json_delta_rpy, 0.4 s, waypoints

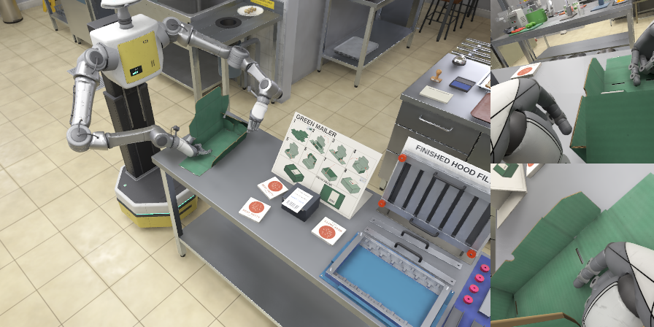R 589 -24 45, -8 98 -21, 76 -7 -64, 61, tips 10 -2 134, 16 102 135, 7 47 80, -10 43 71. L 698 179 62, -19 -27 -94, -56 82 -12, 24, tips 15 -23 123, 17 -78 124, 7 -47 80, -11 -44 71. Base. Camera 1723 -945 1245, -50 54 -68, 73 68 -1

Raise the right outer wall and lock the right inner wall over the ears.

{"right": {"position": {"x": -3.3, "y": 0.5, "z": -19.1}, "rotation": {"roll": 0.2, "pitch": 3.3, "yaw": -0.1}, "grip": 0.70, "thumb": {"thumb_x": 0.2, "thumb_y": 1.0, "thumb_z": 0.3}, "index": {"index_x": -15.0, "index_y": 26.0, "index_z": -12.0}, "middle": {"middle_x": 0.0, "middle_y": 0.0, "middle_z": 0.1}, "ring": {"ring_x": 0.1, "ring_y": 2.9, "ring_z": 2.9}}, "left": {"position": {"x": -3.6, "y": -2.2, "z": -7.2}, "rotation": {"roll": 9.9, "pitch": 4.3, "yaw": -0.3}, "grip": 0.22, "thumb": {"thumb_x": -0.1, "thumb_y": -0.5, "thumb_z": 0.1}, "index": {"index_x": -0.5, "index_y": -0.3, "index_z": 0.0}, "middle": {"middle_x": 0.0, "middle_y": -0.1, "middle_z": 0.7}, "ring": {"ring_x": 0.0, "ring_y": 0.0, "ring_z": 0.4}}, "base": {"forward": -0.1, "left": 0.4, "turn_left": 0.0}}
